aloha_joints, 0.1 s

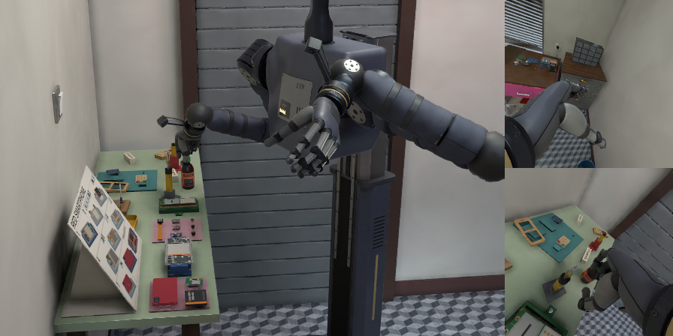R joints -38 16 34 140 -9 -105 86, 184 -504 111, 8 -10 -99, -27 -96 7, 25, tips 16 19 106, 17 75 108, 7 43 74, -10 40 66, -22 40 59. L joints -26 80 56 143 47 -92 130, 444 410 465, 81 -19 -55, -25 -97 -2, 96, tips 15 12 123, 21 -106 124, 4 -106 125, -13 -107 122, -28 -104 102. Torso joints 700. Base. Camera 1118 1365 872, -51 -79 -35, -84 54 0
[-0.450, 1.401, 0.981, 2.499, 0.822, -1.597, 2.273, 1.00, 0.015, 0.012, 0.123, 0.021, -0.106, 0.124, 0.004, -0.106, 0.125, -0.013, -0.107, 0.122, -0.028, -0.104, 0.102, -0.662, 0.288, 0.601, 2.450, -0.156, -1.839, 1.496, 0.26, 0.016, 0.019, 0.106, 0.017, 0.075, 0.108, 0.007, 0.043, 0.074, -0.010, 0.040, 0.066, -0.022, 0.040, 0.059, 0.700, 0.000, 0.000, 0.000]

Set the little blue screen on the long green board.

[-0.450, 1.403, 0.981, 2.499, 0.823, -1.598, 2.274, 1.00, 0.015, 0.012, 0.123, 0.021, -0.106, 0.124, 0.004, -0.106, 0.125, -0.013, -0.107, 0.122, -0.028, -0.104, 0.102, -0.673, 0.359, 0.744, 2.336, -0.024, -1.753, 1.431, 0.27, 0.016, 0.018, 0.106, 0.017, 0.075, 0.108, 0.007, 0.043, 0.073, -0.010, 0.040, 0.066, -0.021, 0.039, 0.059, 0.699, 0.000, 0.000, 0.000]
